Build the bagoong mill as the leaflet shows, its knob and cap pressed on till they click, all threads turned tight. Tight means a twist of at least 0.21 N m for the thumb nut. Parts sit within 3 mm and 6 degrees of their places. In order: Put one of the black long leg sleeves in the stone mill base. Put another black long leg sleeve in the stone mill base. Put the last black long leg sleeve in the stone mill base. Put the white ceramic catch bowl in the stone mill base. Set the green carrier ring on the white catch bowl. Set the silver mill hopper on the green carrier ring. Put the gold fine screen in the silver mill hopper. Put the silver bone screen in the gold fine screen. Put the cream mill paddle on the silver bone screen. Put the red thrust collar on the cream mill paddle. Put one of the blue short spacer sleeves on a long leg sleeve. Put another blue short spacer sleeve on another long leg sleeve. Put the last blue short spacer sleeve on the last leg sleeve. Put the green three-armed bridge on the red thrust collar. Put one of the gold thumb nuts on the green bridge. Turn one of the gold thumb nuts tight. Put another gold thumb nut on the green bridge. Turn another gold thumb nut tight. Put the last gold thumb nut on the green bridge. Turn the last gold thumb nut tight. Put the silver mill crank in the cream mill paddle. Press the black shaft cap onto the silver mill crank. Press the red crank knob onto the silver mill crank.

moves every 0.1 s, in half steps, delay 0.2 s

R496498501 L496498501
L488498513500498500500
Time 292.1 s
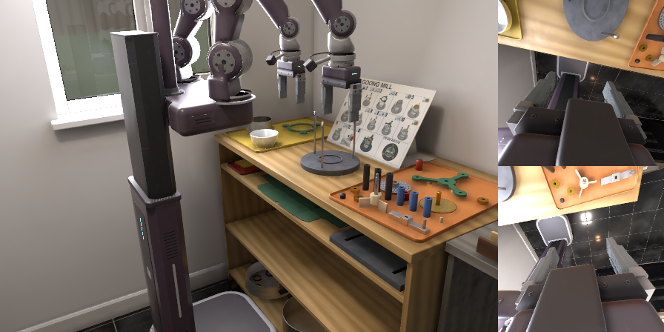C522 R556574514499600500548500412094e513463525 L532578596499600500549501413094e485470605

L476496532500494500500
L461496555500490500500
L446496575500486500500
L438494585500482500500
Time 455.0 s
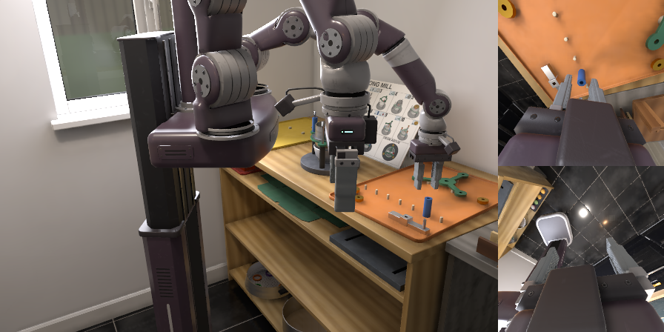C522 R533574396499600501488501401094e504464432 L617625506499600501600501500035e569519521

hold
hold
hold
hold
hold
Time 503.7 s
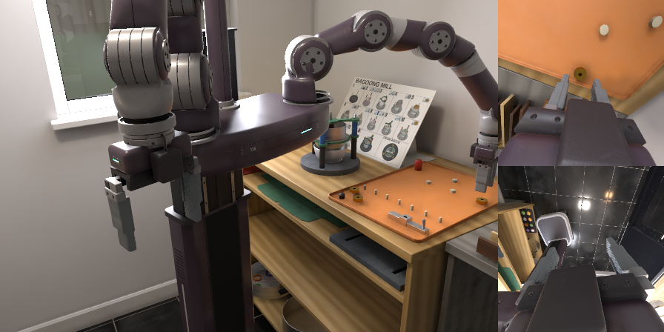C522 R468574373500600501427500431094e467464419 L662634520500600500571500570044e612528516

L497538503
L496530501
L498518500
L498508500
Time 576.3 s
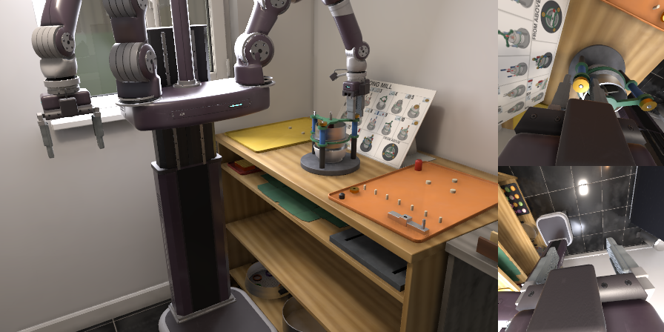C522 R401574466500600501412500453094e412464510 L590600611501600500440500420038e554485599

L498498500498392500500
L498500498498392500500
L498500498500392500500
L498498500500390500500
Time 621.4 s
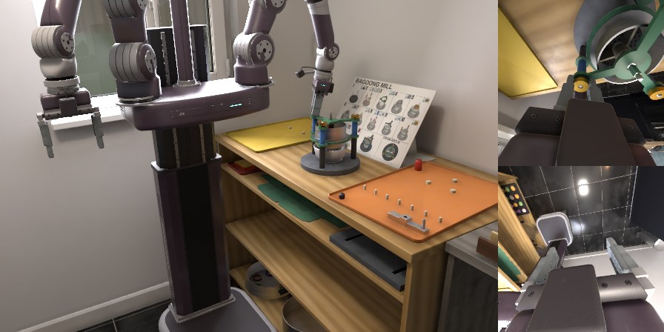C522 R400574466500600501412500453094e412464510 L556600629479598500471494404028e545481612

L502500498478598501500
L500500498478600501500
L500498498478600501500
L500498498478600501500
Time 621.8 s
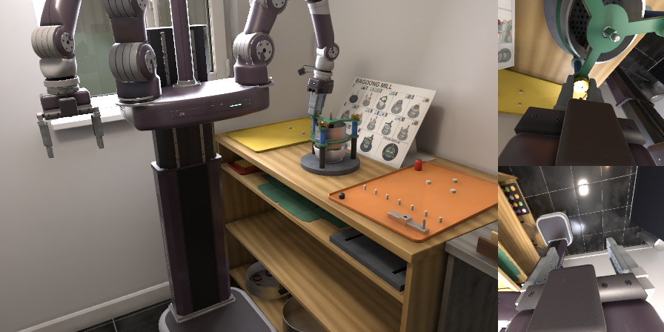C522 R401574466500600501412500453094e412464510 L556600629480598499413482453028e545480612

L500498498480600500500
L500498498480600500500
L500498498480600500500
L500500498479600498500
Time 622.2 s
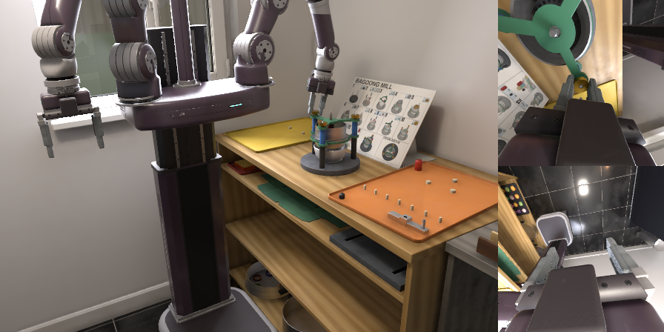C522 R401574466500600501412500453094e412464510 L556600629479598499406481530028e546480613

L500500498479598498500
L500500498484576499500
L500500498492536500500
hold
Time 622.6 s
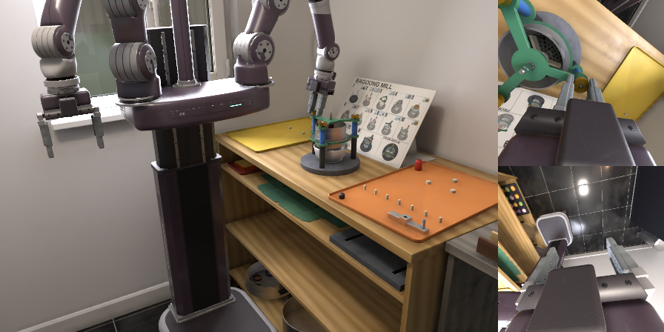C522 R401574466500600501412500453094e412464510 L556600629479598499440488579028e547480613

hold
L500498498500500500510
hold
L500500498502492500500
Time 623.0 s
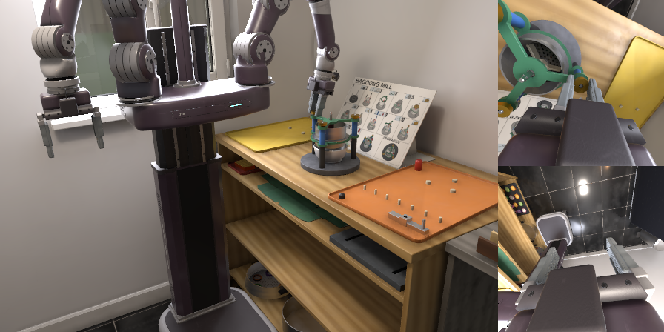C522 R401574466500600501412500453094e412464510 L556600629479598499443489581038e547480613

L500500500508454500500
L500500500516414501500
L500500500520398500500
L500500500522394499500
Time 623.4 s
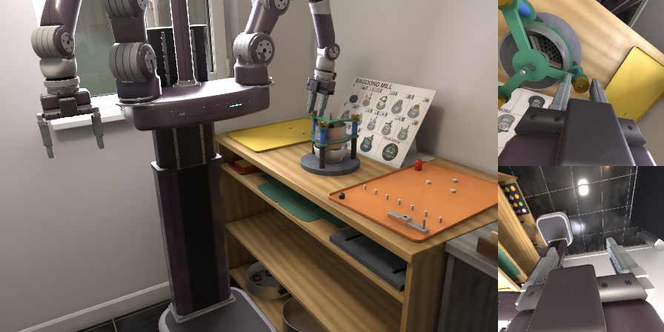C522 R401574466500600501412500453094e412464510 L556600629479598499419484556038e546480613

L500500500523394501500
L500498498521394502500
L500498500521394502500
L498498500521392502500
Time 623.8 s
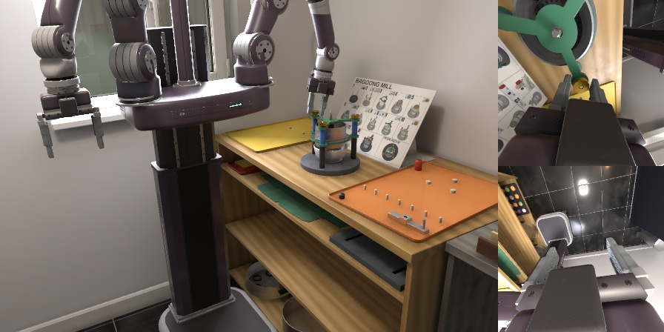C522 R401574466500600501412500453094e412464510 L556600629480598499408481467038e546480612

L498500498523392501500
L500500498523394501500
L500498500521396502500e502500502
L500498500521394502500
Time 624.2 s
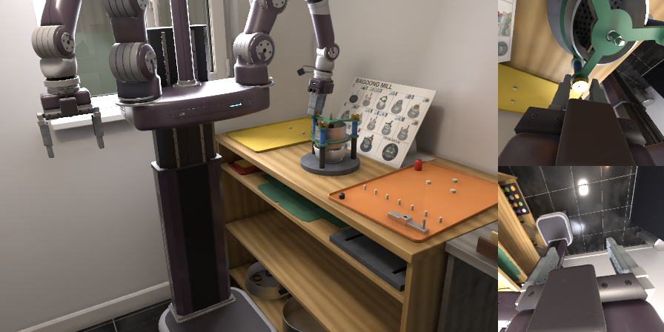C522 R401574466500600501412500453094e412464510 L556600629480598499463492408038e545481612

L500500500523392501500
L500498498522394499500
L500498498520394500500
L498500498521392502500
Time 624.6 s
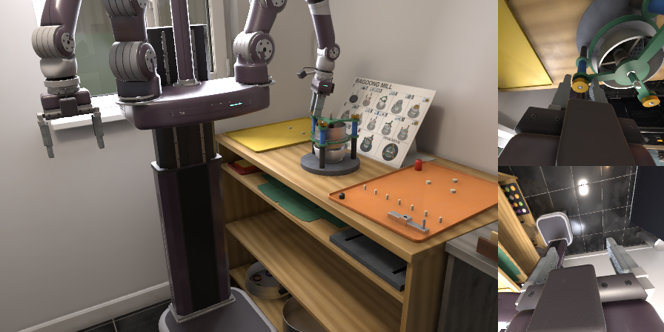C522 R401574466500600501412500453094e412464510 L556600629480598499533506406038e545481612

L500500500523394501500
L500500500523394501500
L500500500520394500500
L500500502520394500500
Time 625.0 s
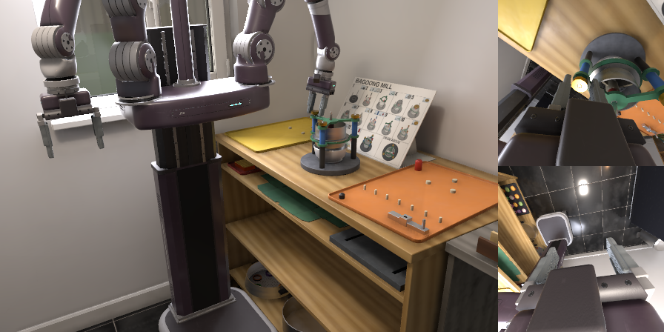C522 R401574466500600501412500453094e412464510 L556600629479598499591519462038e544481611

L498500502523394501500
L498498500523394501500
L500498498521394502500
L500498498520394500500
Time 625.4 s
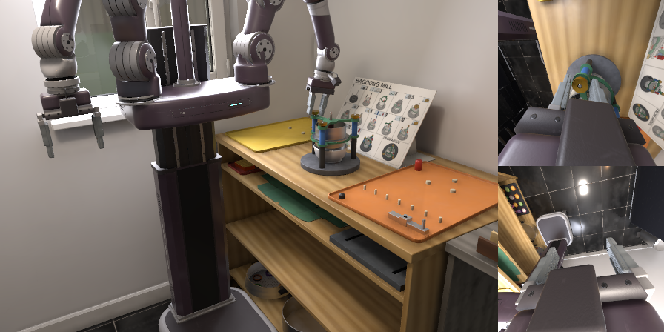C522 R401574466500600501412500453094e412464510 L556600629479598499588519543038e544482611

L498498498522392499500
L498498500521402502500
L500500500513440501500
hold
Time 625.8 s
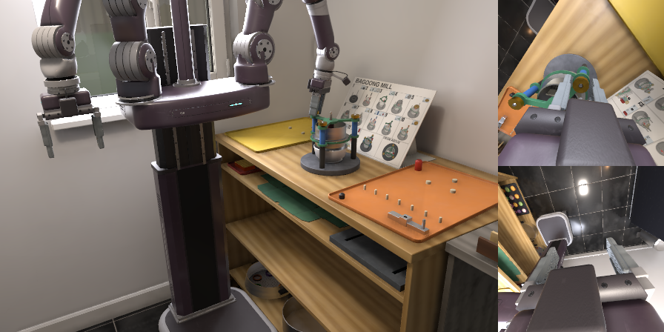C522 R401574466500600501412500453094e412464510 L556600629480598499530507595038e543482610

L500498500500498500500
L500498498500500500462
hold
hold
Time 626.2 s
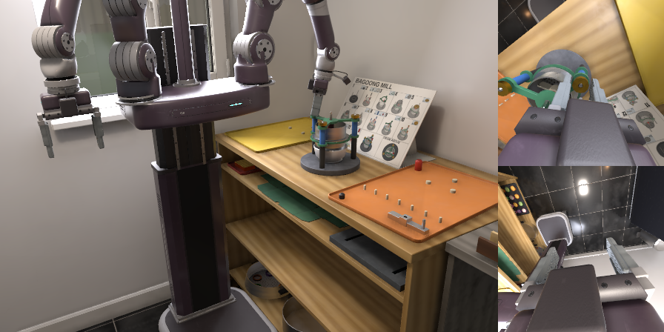C522 R401574466500600501412500453094e412464510 L556600629480598499521506598027e543482610

hold
L498498500498508500500
L498498500492546500500
L498498498482586500500
L500498498476602501500
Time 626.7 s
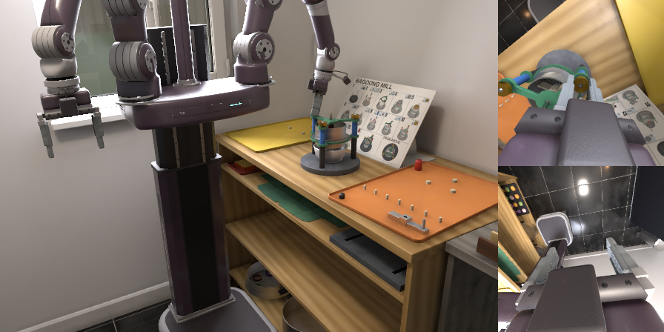C522 R401574466500600501412500453094e412464510 L556600629480598500528506596027e543482610

L500500500476604501500
L500500500476608501500
L500500500478608501500
L500500500478606501500
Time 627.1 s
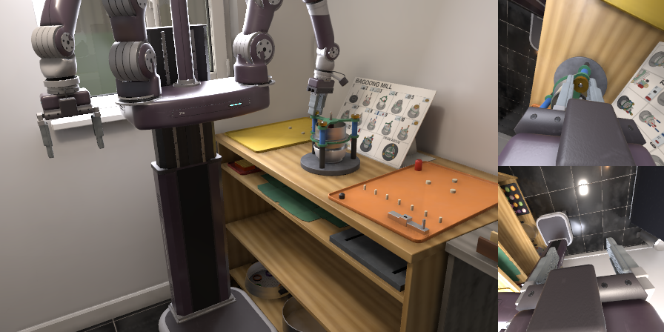C522 R400574466500600501412500453094e412464510 L556600629480598499591519537028e544482611

L500500500478606501500
L500500500477606499500
L502500500477606499500
L502500500479606498500
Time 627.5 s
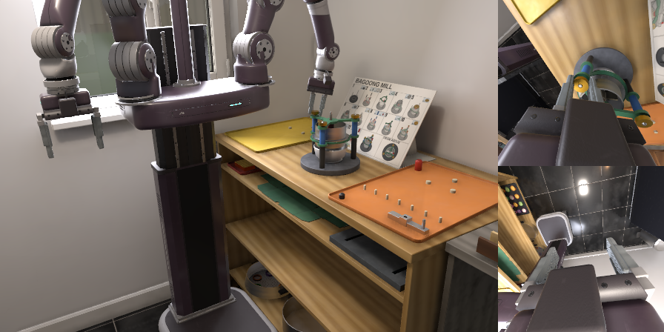C522 R400574466500600501412500453094e412464510 L556600629480598499592519465028e544481611

L502500500479606498500
L502500498479608498500
L502500498479608498500
L502500498477606499500
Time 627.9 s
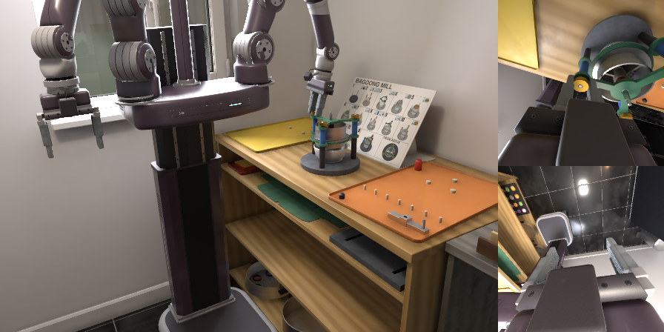C522 R400574466500600501412501453094e412464510 L556600629480598499536506407027e545481612

L502500498477606499500
L502500498475606499500
L502500498476606501500
L500500498478608501500
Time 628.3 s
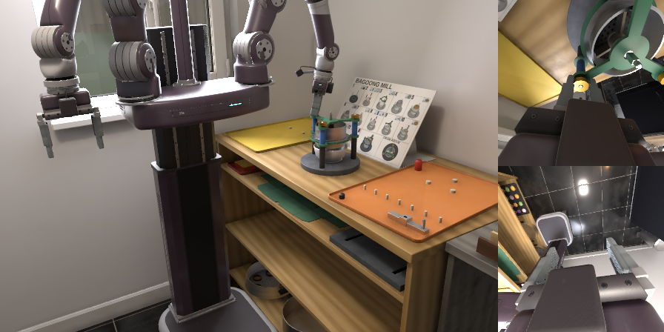C522 R400574466500600501412500453094e412464510 L556600629480598500457491410028e545481612

L500498498478608501500
L500498498478608501500
L500498498478606501500
L500498498478606501500
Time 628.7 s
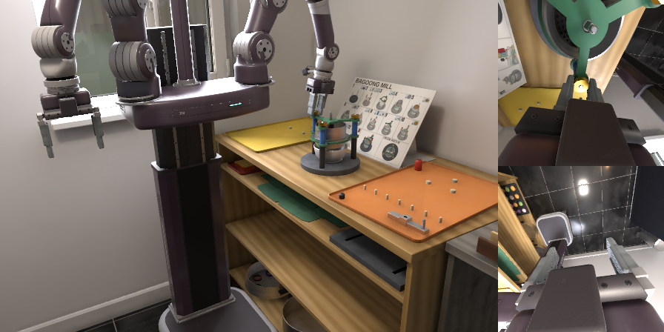C522 R401574466500600501412500453094e412464510 L556600629480598500406481473028e546480613

L500498498477606499500
L500500498477608499500
L500500498480600500500
L500500498487560499500
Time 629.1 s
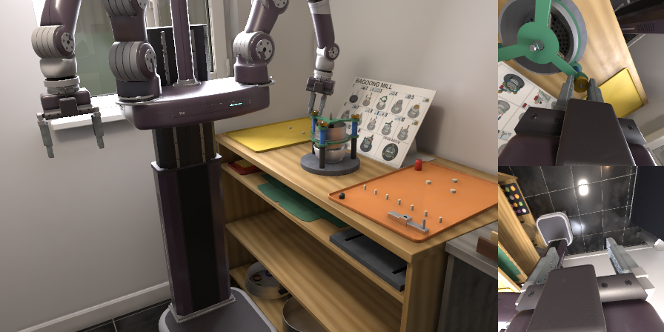C522 R401574466500600501412500453094e412464510 L556600629480598499423485562028e547480613

L500500498496520499500
hold
hold
L500500498500500500510
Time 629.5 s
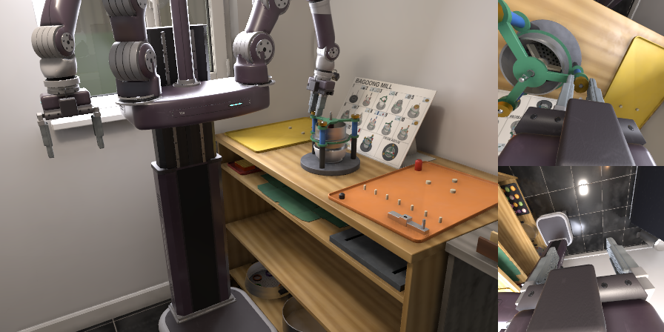C522 R401574466500600501412500453094e412464510 L556600629480598499443489581028e547480613

hold
hold
hold
L500500498502492500500
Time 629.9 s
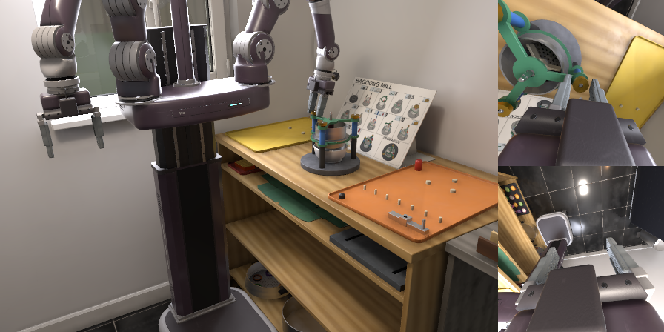C522 R400574466500600501412500453094e412464510 L556600629480598499443489581037e547480613

L500500498508454500500
L500500498516414501500
L500500500521396502500
L500500500523392501500
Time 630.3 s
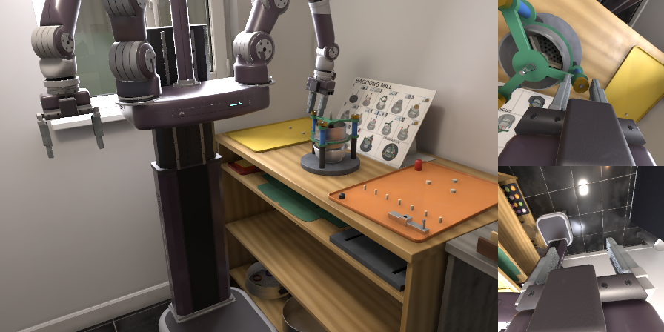C522 R400574466500600501412500453094e412464510 L556600629480598499419484557038e546480613

L500500500523394501500
L500500500523394501500
L500498500521394502500
L500498500521394502500
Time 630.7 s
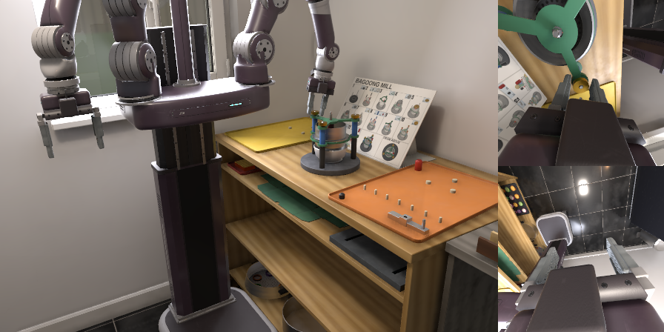C522 R401574466500600501412500453094e412464510 L556600629480598499408481466038e546480613

L498500498521394502500
L498500498521394502500
L500498500523392501500
L500498500523394501500
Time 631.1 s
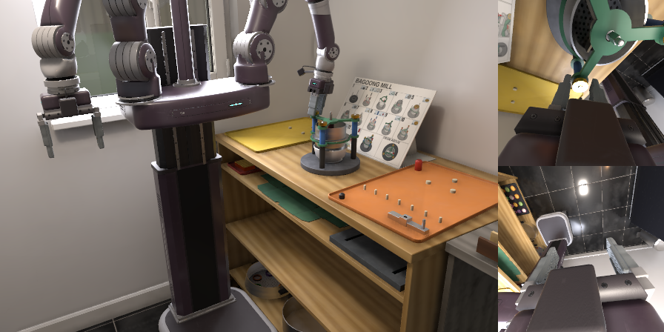C522 R401574466500600501412500453094e412464510 L556600629480598499464491407038e545481612

L500498500520396500500
L500498498520394500500
L500498500523394501500
L500500500521394502500
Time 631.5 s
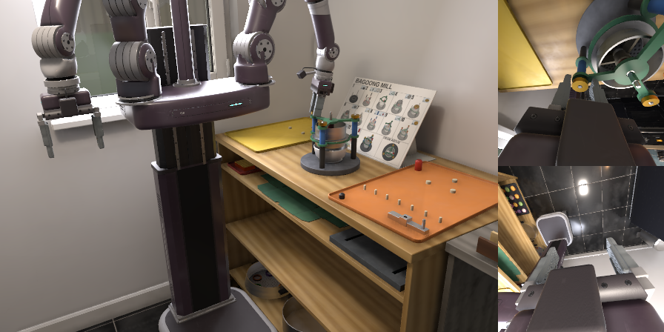C522 R401574466500600501412500453094e412464510 L556600629480598499543508410038e545481612

L498500498521394502500
L500500500523394501500
L500500500522394499500
Re500502500 L500500502522394499500e503500503
